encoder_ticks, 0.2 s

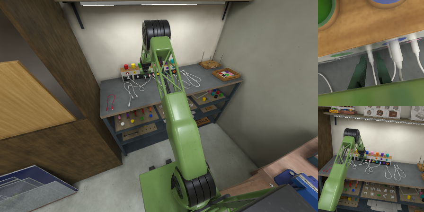R joints 2 49 84 -1 19 2, 1094 -31 33, 47 -2 -88, -4 -100 0, 24. Torso joints 584. Base. Camera 17 169 647, 67 -23 -71, -32 -95 0
2067,2604,2999,2039,2269,2066,24,584,0,0,2048

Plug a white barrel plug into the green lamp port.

2067,2580,3017,2041,2277,2051,24,584,0,0,2048
